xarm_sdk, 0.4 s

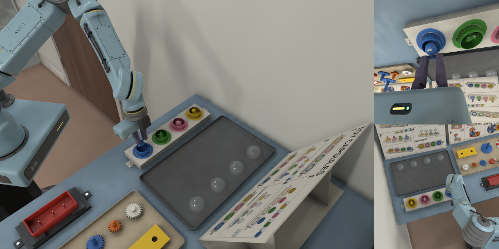R 522 66 78, 13 -9 -99, 56 83 0, 17. Base. Camera 755 -503 742, -11 69 -71, 99 15 -1
arm.set_servo_cartesian([522.2, 65.8, 78.2, -179.8, 8.9, 145.9])
arm.set_gripper_position(196)
base.move(0.0, 0.0, 0.0)

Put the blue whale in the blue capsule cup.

arm.set_servo_cartesian([520.4, 67.0, 56.7, -179.8, 8.9, 145.8])
arm.set_gripper_position(139)
base.move(-0.1, 0.0, 0.0)
